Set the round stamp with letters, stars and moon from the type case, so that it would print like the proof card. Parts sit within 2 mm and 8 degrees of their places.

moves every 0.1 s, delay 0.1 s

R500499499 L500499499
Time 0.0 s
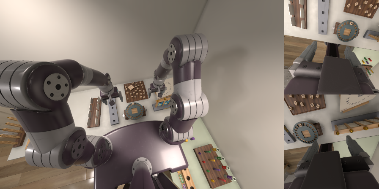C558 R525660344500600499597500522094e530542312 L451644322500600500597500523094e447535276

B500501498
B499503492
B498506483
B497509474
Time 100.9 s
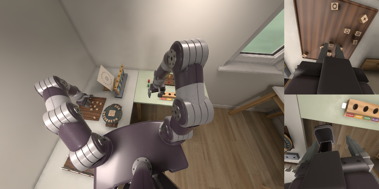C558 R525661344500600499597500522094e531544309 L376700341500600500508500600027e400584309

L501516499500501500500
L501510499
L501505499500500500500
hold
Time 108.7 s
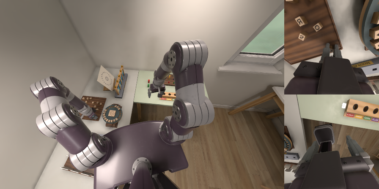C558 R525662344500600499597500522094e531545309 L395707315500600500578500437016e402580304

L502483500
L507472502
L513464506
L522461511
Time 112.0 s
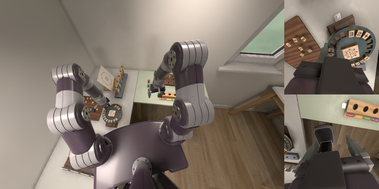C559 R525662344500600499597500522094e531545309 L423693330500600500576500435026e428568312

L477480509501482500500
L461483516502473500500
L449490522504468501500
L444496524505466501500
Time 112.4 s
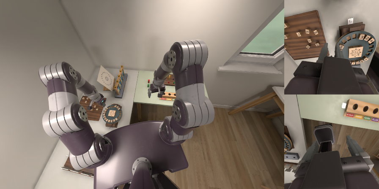C558 R525662344500600499597500522094e531545309 L412685336500600502591501459026e423564308

L442498525505466502500
L441501524505466502500
L441504524505466502500
L443509524506466502500
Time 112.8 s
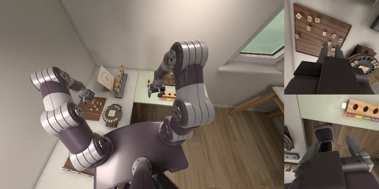C559 R525662344500600499597500522094e531545309 L388686347496600508600504508026e411569308

L443515524506466502500
L447519522506466502500
L454520520505468501500
L465517515504473500500
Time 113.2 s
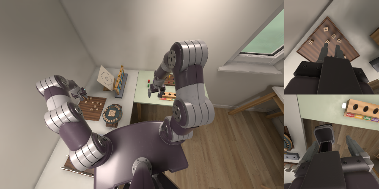C559 R525662344500600499597500522094e531545309 L365692357490599511584502555026e401584310

L476513510503481500500
L486508505502489501500
L495503502501495501500
hold
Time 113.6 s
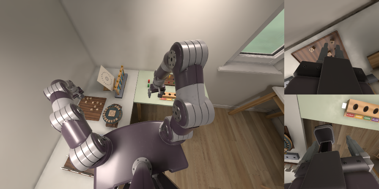C559 R525662344500600499597500522094e531545308 L355697361488599511568500573026e396597311

hold
hold
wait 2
L502499500
hold
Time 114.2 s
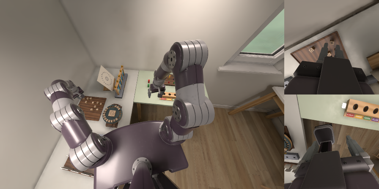C559 R525662344500600499597500522094e531545309 L355697361487599511567500574026e396598311

hold
hold
L500507499
L500516499
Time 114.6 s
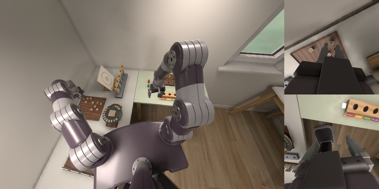C559 R525662344500600499597500522094e531545309 L356698361487598512568500574026e396598311

L501519498
L501516499
L501510499
L501504500501501500500
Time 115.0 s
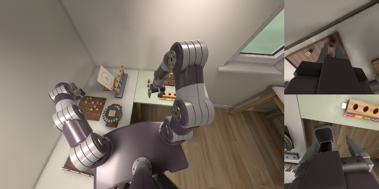C559 R525662344500600499597500522094e531545309 L356706361487599511567500574026e396604311

hold
L501499499500500500474
hold
hold
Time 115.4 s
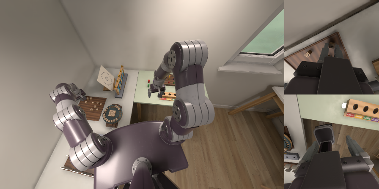C559 R525662344500600499597500522094e531545309 L356706361488599512568500573016e396606311

hold
L501498499
L501492499
L501483499
L507471497500496500500
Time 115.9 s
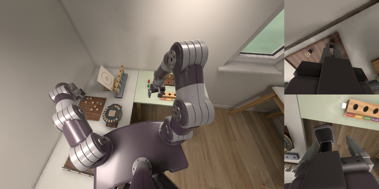C559 R525662344500600499597500522094e531545309 L356704361487599512568500573016e396604311

L515462493500491500500
L528459489500484500500
L541463484500477500500
L550472481499473499500
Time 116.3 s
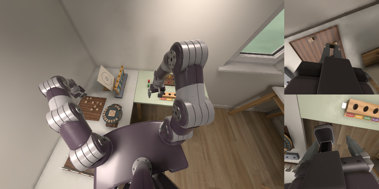C559 R525662344500600499597500522094e531545309 L364690358485598511554499584016e400588310

L555481479499473499500
L557488478499473499500
L558492478499473499500
L559495478500472499500
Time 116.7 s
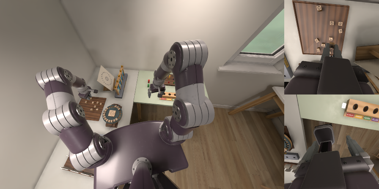C559 R525662344500600499597500522094e531545309 L386682349482598504518500598016e413571309

L559498477500472499500
L559500477500473499500
L558503478499473499500
L552507480499474499500
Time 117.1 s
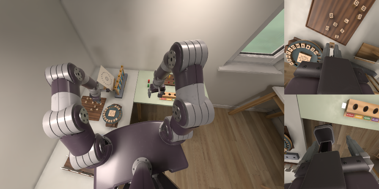C559 R525662344500600499597500522094e531545309 L410682340482598497479499598016e427565308

L544510483500475499500
L531510487500481499500
L520508491500488499500
L510504495500494499500
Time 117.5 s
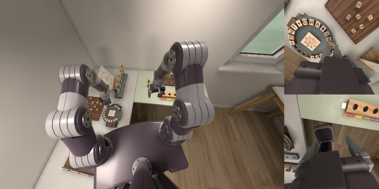C559 R525662344500600499597500522094e531545309 L426685334484598491450500587016e437566309

hold
hold
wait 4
L499500499
hold
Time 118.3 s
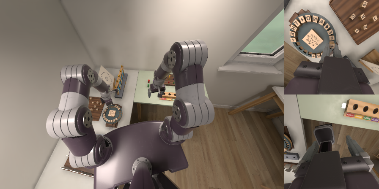C559 R525662344500600499597500522094e531545309 L428686333485598491447500585016e439566309

hold
hold
L500505499
L500510498500501500500
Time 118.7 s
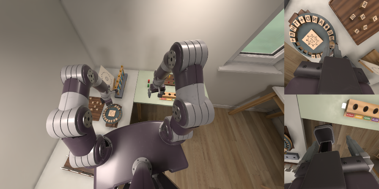C559 R525662344500600499597500522094e531545309 L427687333485598491447500585016e438566309

L500510498
L500507499
L500505499
L500505499
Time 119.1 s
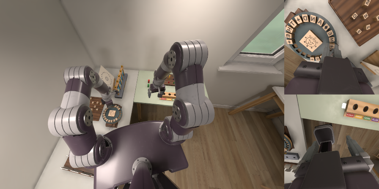C559 R525662344500600499597500522094e531545309 L427691333485598491448500585016e438570311

L500506499
L500507499
L500504499
hold
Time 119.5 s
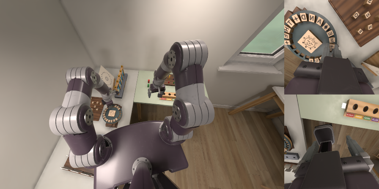C559 R525662344500600499597500522094e531545309 L427693333485598490448500585016e438572312

hold
L500501499500500499510
L500501499500500499509
hold
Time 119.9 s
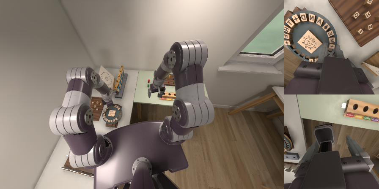C558 R525662344500600499597500522094e531545309 L427693333486599490448501585026e438572312

hold
L500495498
L499488498
L493483499499507500500
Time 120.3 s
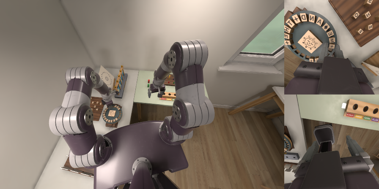C559 R525662344500600499597500522094e531545309 L427692333486599491448501585025e438571312

L483482500498517500500
L474485500498525499500
L470489500498530498500
L468494499497532497500
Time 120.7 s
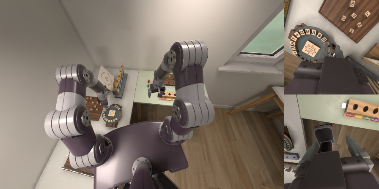C559 R525662344500600499597500522094e531545309 L419686333485599493473503596025e434566309

L468497499497533497500
L468499500498533497500
L468500500499533497500
L469504500499532497500
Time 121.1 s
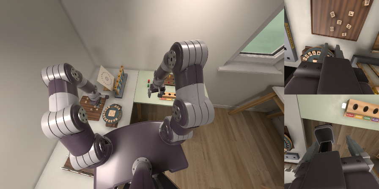C559 R525662344500600499597500522094e531545309 L406685334488599496521506598025e425565307

L471509500498531497500
L473513500499529497500
L474516500499528496500
L475517500499527496500
